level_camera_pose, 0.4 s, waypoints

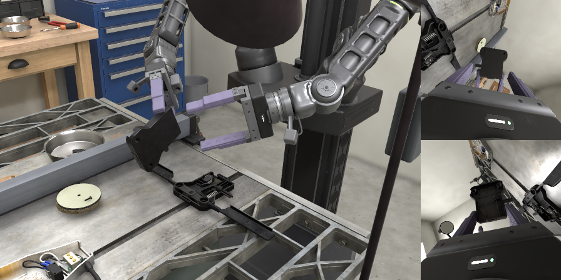R -89 398 826, 13 30 -95, 24 92 32, 76. L -14 393 793, -96 29 -2, -27 -93 -25, 96. Camera 567, 1 47 88, 100 -2 0
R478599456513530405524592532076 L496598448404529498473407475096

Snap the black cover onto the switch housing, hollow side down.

R478599456513529405525591532066 L478603446404528496475408469096
